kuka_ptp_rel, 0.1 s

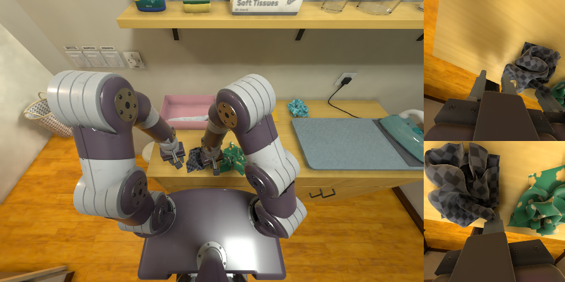R joints -39 34 -2 134 -1 14 18, 295 1 913, 1 0 -100, 38 -92 0, 2. L joints -6 7 20 135 -1 18 23, 298 167 954, 0 0 -100, 29 -96 0, 36. Torso joints 718. Base. Head 0 57. Camera 11 1 1581, 54 0 -84, 0 -100 0

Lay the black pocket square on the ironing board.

R: PTP_REL {A1 0.39, A2 -0.84, A3 -0.10, A4 0.58, A5 0.11, A6 0.36, A7 0.99}
R: GRIP(4.4)
L: PTP_REL {A1 -1.34, A2 0.30, A3 0.33, A4 -0.01, A5 -0.17, A6 -0.48, A7 0.67}
